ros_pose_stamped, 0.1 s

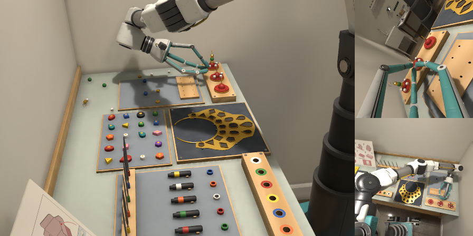R -443 -299 65, 34 85 -39, -8 -39 -92, 7, tips 0 -8 200, 11 5 200, -8 5 200. Base. Camera 787 -717 658, -83 21 -53, 27 96 -4
pose: {position: {x: -0.4428, y: -0.2990, z: 0.0646}, orientation: {x: -0.825, y: 0.130, z: -0.120, w: 0.537}}
gripper: {position: 0.0071}
thumb: {thumb_x: 0.0000, thumb_y: -0.0085, thumb_z: 0.1996}
index: {index_x: 0.0112, index_y: 0.0046, index_z: 0.2004}
middle: {middle_x: -0.0077, middle_y: 0.0051, middle_z: 0.1998}
base: {forward: 0.0000, left: 0.0000, turn_left: 0.000}

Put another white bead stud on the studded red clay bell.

pose: {position: {x: -0.4382, y: -0.2812, z: 0.0582}, orientation: {x: -0.812, y: 0.154, z: -0.106, w: 0.553}}
gripper: {position: 0.0000}
thumb: {thumb_x: 0.0000, thumb_y: -0.0086, thumb_z: 0.1996}
index: {index_x: 0.0070, index_y: 0.0037, index_z: 0.1993}
middle: {middle_x: -0.0038, middle_y: 0.0040, middle_z: 0.1987}
